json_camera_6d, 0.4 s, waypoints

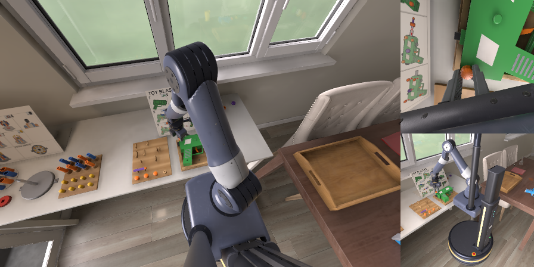R -121 26 803, 0 52 85, 66 64 -40, 21. Base. Head -13 58. Camera 1518, 0 -53 -85
{"arm": {"position": [-0.121, 0.026, 0.803], "rotation": [0.752, -0.563, 0.342, 0.659, 0.639, -0.396], "gripper": 0.021}, "base": [0.000, 0.000, 0.000], "head": [-0.228, 1.012]}

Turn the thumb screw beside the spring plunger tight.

{"arm": {"position": [-0.121, 0.026, 0.803], "rotation": [0.997, -0.059, 0.041, 0.071, 0.848, -0.525], "gripper": 0.036}, "base": [0.000, 0.000, 0.000], "head": [-0.228, 1.011]}
